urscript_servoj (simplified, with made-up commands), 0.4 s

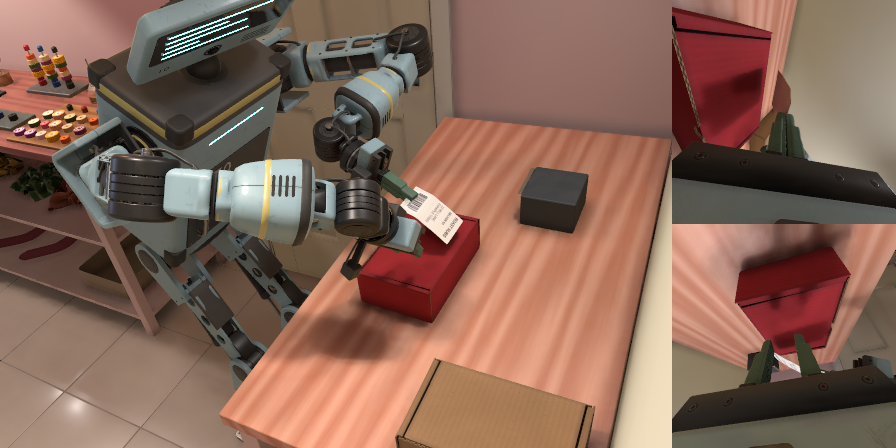R joints 141 24 -127 76 -26 52 111, 600 -73 1000, 0 58 -82, -100 -4 -2, 30. L joints 123 26 -105 126 17 -87 17, 544 41 1023, 93 -14 -34, 35 2 94, 0. Torso joints 406. Base. Camera 1043 -756 1672, -53 61 -59, 81 56 -15
right: servoj([2.4696, 0.4150, -2.2249, 1.3339, -0.4565, 0.9129, 1.9375])
right: rq_move(185)
left: servoj([2.1454, 0.4470, -1.8252, 2.2072, 0.3019, -1.5260, 0.2904])
left: rq_move(255)
set_torso([0.406])
set_base([0.000, 0.000, 0.0000])

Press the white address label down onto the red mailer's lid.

right: servoj([2.4695, 0.4159, -2.2245, 1.3342, -0.4563, 0.9123, 1.9370])
left: servoj([2.1251, 0.3665, -1.8089, 2.1848, 0.3020, -1.5816, 0.2993])
set_base([0.000, 0.000, 0.0001])
